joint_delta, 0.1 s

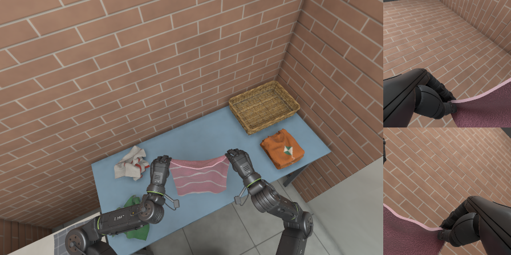R joints 61 36 -23 128 36 -69 34, 534 -116 552, 74 34 -57, 52 25 82, 0, tips 13 32 105, 17 41 105, 5 42 107, -10 39 103, -23 40 92. L joints 94 51 -65 131 25 -72 70, 533 113 551, 80 -17 -57, -56 12 -82, 0, tips 13 -32 105, 19 -41 105, 6 -41 107, -10 -38 102, -23 -40 92. Torso joints 777. Base. Camera 190 -17 1328, 53 4 -85, -5 -100 -7

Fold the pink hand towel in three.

Rt504529485i499485493m499488493r500500500 Lt504470485i497516492m498511494r500500500l499499500 B500500500
